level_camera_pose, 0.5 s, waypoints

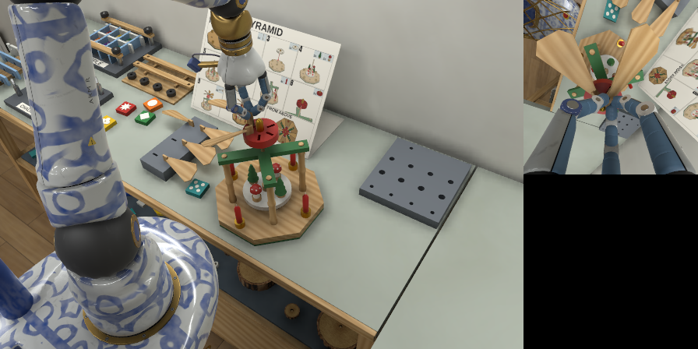R -72 607 761, 6 100 2, 61 -5 79, 2, tips 0 -11 146, 5 6 146, -7 5 145. Base. Camera 879, -6 72 69, 100 8 0
R482652440506600502561495579002t500500500i500500500m500500500 B500500500

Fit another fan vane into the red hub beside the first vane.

R482657440506600502561495579000t500513493i487488489m513491491
